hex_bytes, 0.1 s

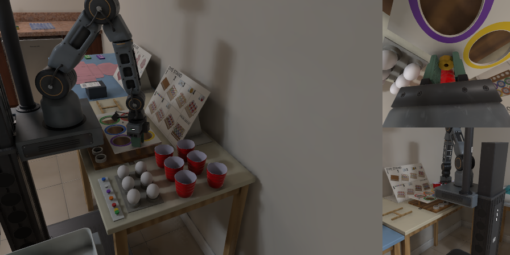R -186 626 964, 0 100 0, 16 0 99, 27. Base. Camera 705, 3 49 87, 100 -6 0

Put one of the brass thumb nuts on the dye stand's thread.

800800800804800A5CFFF800800800
